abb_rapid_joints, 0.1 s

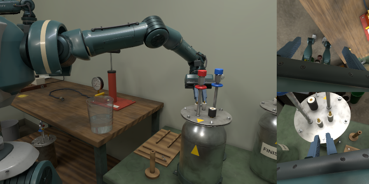R joints -15 104 -34 51 108 -99 -37, 99 -734 981, -68 13 -72, 19 98 0, 17. L joints 118 12 -97 72 -63 98 -120, 484 27 1175, 0 0 -100, 0 -100 0, 110. Torso joints 414. Base. Camera -553 -408 1231, 95 -11 -29, -11 -99 0
T_ROB_R: MoveAbsJ [-15.2,103.9,-34.0,50.8,107.9,-99.2,-37.1], vmax, fine, tool0;
T_ROB_R: g_MoveTo 16.7;
T_ROB_L: MoveAbsJ [118.4,12.2,-96.9,72.3,-63.3,97.8,-119.8], vmax, fine, tool0;
T_ROB_L: g_MoveTo 110.0;
Set_torso [414.4];
Set_base [0.0,0.0,0.0];

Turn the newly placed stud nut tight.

T_ROB_R: MoveAbsJ [-14.6,104.4,-34.8,51.1,108.4,-99.3,-37.3], vmax, fine, tool0;
Set_base [0.0,0.1,0.0];
